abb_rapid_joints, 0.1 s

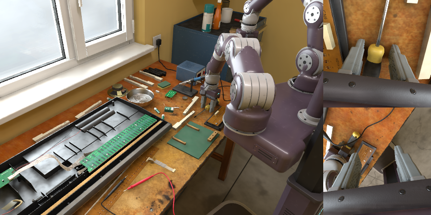R joints 16 14 25 95 0 46 -163, 432 -293 1041, 0 0 -100, -54 -84 0, 60. L joints -38 71 21 51 0 38 -44, 456 -120 774, 0 1 -100, 99 13 0, 44. Torso joints 753. Base. Camera -272 793 1553, 63 -52 -57, -62 -79 4
T_ROB_R: MoveAbsJ [15.6,14.3,25.0,95.1,-0.1,45.6,-162.7], vmax, fine, tool0;
T_ROB_R: g_MoveTo 59.8;
T_ROB_L: MoveAbsJ [-38.1,70.5,20.5,51.2,-0.4,37.9,-43.9], vmax, fine, tool0;
T_ROB_L: g_MoveTo 44.5;
Set_torso [752.8];
Set_base [0.0,0.0,0.0];

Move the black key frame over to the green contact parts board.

T_ROB_L: MoveAbsJ [-38.0,68.9,21.1,52.5,-0.5,37.7,-44.0], vmax, fine, tool0;
Set_base [0.0,-0.1,0.0];
